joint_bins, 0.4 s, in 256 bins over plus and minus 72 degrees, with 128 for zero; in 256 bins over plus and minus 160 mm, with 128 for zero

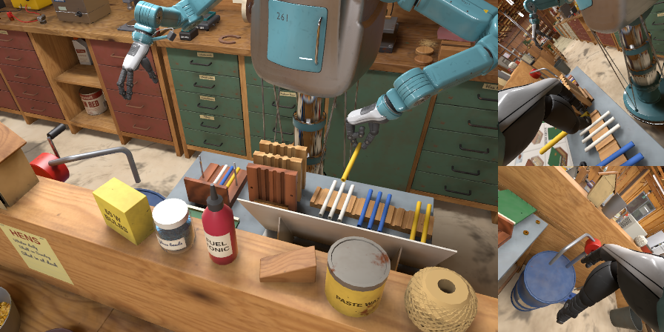R joints 11 51 -5 117 42 -78 24, 442 -367 259, 0 0 -100, 100 0 0, 96, tips 15 -12 123, 21 106 124, 4 106 125. L joints -15 70 -3 121 94 -61 -58, 279 304 196, -2 1 -100, -19 98 1, 1, tips 15 -35 124, 16 -56 125, 6 -45 62. Torso joints 505. Base. Camera 1099 591 835, -59 -49 -64, -59 80 -6

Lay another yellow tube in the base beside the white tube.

128 128 128 128 128 128 128 255 128 128 128 128 128 128 128 128 128 171 101 95 135 99 111 164 0 128 128 128 128 128 128 128 128 128 128 128 128 128
